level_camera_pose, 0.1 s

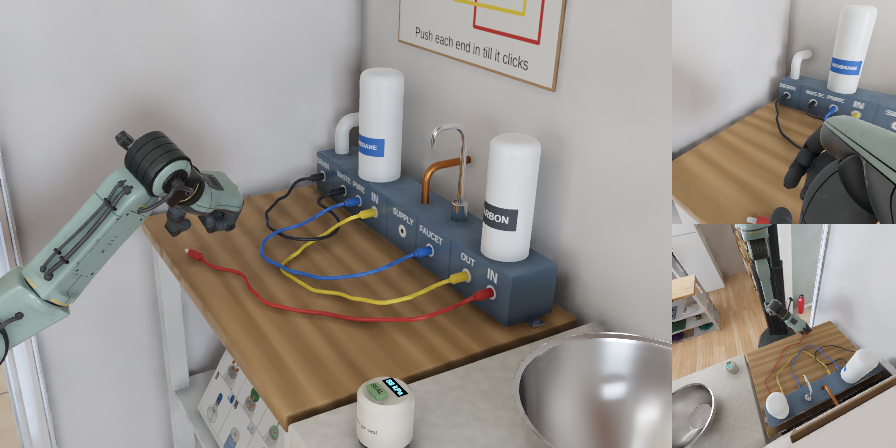R -234 533 1161, -32 85 42, 74 -5 67, 12, tips 22 35 129, 23 78 130, 8 52 89, -13 48 80. Base. Camera 1465, 0 41 91, 100 0 0
R442633540468585542574495567012t500500500i500500500m500500500r500500500 B500500500

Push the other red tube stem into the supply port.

R442634540467585542574495567012i500501500
